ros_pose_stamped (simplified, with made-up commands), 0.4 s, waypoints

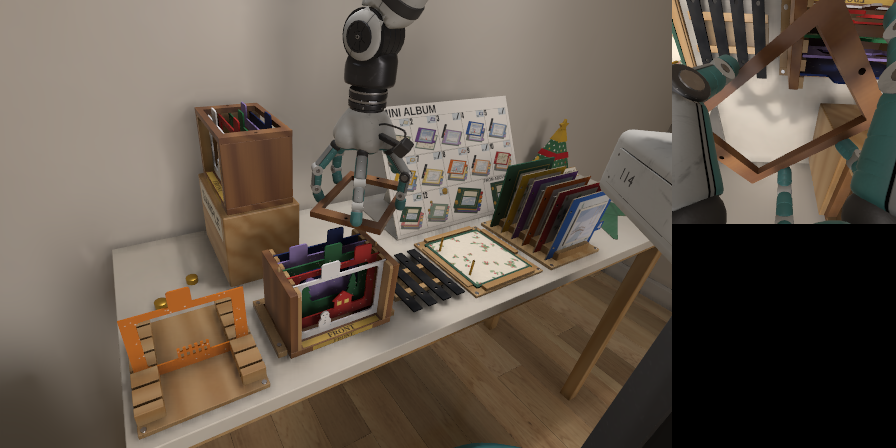R 473 -224 182, 1 -1 -100, 97 -23 1, 125, tips 0 -75 147, 109 -35 131, 40 56 146, -40 56 146, -109 -35 131. Camera 422 385 486, 12 -85 -52, -98 -17 5
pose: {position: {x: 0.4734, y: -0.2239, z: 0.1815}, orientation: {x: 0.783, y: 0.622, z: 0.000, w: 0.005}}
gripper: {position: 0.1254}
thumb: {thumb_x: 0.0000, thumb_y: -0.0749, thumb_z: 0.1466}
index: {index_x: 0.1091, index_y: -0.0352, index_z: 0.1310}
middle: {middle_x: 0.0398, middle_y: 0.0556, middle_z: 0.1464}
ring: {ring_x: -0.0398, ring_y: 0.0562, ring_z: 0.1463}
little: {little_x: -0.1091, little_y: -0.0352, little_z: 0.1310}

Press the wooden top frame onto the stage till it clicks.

pose: {position: {x: 0.4930, y: -0.1389, z: 0.1789}, orientation: {x: 0.922, y: 0.387, z: -0.001, w: 0.001}}
gripper: {position: 0.1107}
thumb: {thumb_x: 0.0000, thumb_y: -0.0579, thumb_z: 0.1471}
index: {index_x: 0.1111, index_y: -0.0358, index_z: 0.1291}
middle: {middle_x: 0.0341, middle_y: 0.0444, middle_z: 0.1466}
ring: {ring_x: -0.0346, ring_y: 0.0444, ring_z: 0.1464}
little: {little_x: -0.1111, little_y: -0.0358, little_z: 0.1291}
